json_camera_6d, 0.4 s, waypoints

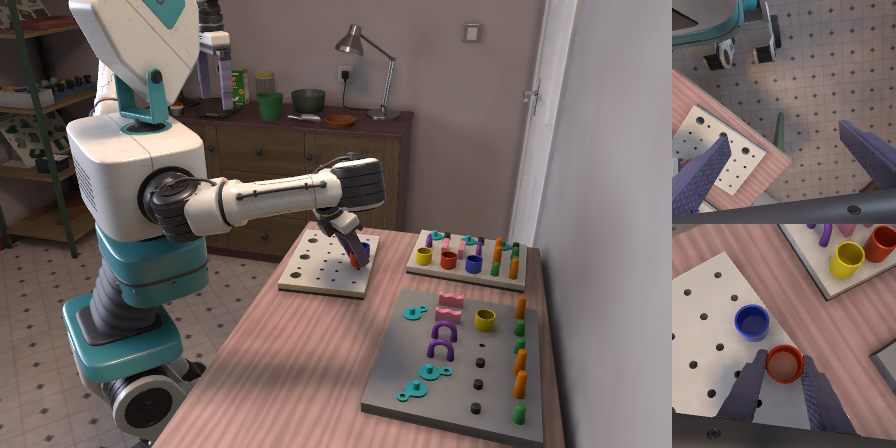R 55 82 1378, 37 68 63, 57 37 -73, 40. L -304 -318 1392, 0 89 45, -56 -37 74, 128. Camera 1555, 0 -89 -45
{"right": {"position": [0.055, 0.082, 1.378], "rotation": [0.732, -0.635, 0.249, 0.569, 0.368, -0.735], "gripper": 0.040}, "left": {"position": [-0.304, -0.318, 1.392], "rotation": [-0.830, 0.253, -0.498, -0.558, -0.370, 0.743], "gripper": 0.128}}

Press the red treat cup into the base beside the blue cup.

{"right": {"position": [0.055, 0.092, 1.383], "rotation": [0.732, -0.635, 0.248, 0.569, 0.370, -0.734], "gripper": 0.030}, "left": {"position": [-0.304, -0.318, 1.392], "rotation": [-0.829, 0.253, -0.499, -0.559, -0.369, 0.742], "gripper": 0.128}}
